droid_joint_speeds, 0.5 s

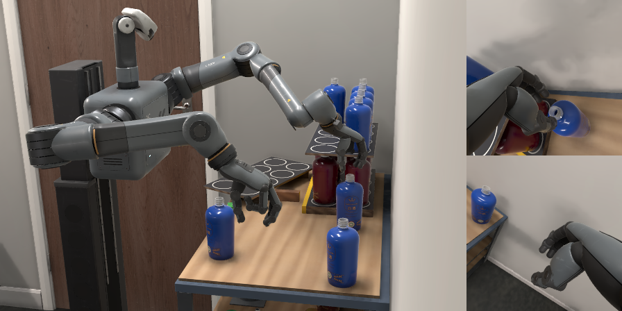R joints -29 97 37 108 90 -60 16, 518 -499 282, 0 0 -100, 100 0 0, 40, tips 17 18 124, 26 75 125, 6 75 124, -13 40 67. L joints 107 40 -108 86 78 -74 109, 696 98 214, 0 0 -100, -77 -64 0, 40, tips 17 -19 124, 26 -75 125, 6 -75 125, -13 -40 66. Torso joints 608. Base. Camera 760 -1727 803, -22 93 -29, 98 22 -3

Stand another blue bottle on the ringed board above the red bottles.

[0.00, 0.00, 0.00, 0.00, 0.00, 0.00, 0.00, 0.58, 0.000, 0.000, 0.000, 0.000, 0.000, 0.000, 0.000, 0.000, 0.000, 0.000, 0.000, 0.000, -0.05, -0.02, -0.01, -0.01, -0.04, 0.03, 0.04, 0.65, 0.000, -0.010, 0.000, 0.000, 0.008, 0.000, 0.000, 0.008, 0.000, 0.000, 0.000, 0.000, 0.000, 0.000, 0.000, 0.000]
